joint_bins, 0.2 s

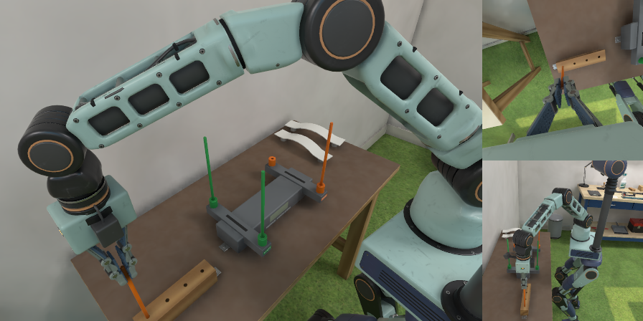R joints -55 46 14 67 -10 69 59, 312 544 228, 0 -1 -100, 16 -99 0, 7. Torso joints 323. Base. Camera -63 535 704, 65 -44 -62, -58 -81 -4

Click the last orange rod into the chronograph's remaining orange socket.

128 123 128 122 129 138 127 0 128 128 128 128
